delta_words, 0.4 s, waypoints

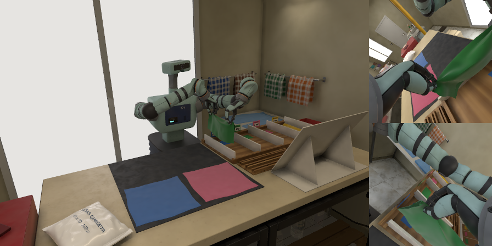R 140 402 1403, 0 100 0, 90 0 43, 1, tips 13 35 103, 18 48 104, 3 48 104. L 223 401 1227, 0 100 0, 90 0 43, 0, tips 13 -38 102, 19 -48 105, 3 -48 103. Base. Camera 589, -2 31 95, 100 5 0

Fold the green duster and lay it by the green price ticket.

R right 3 away 1 tipaway 0 close 1t501511496i500493497m500496498 L right 3 down 1 away 1 tipaway 0t501490496i499509497m500501499 B519599499
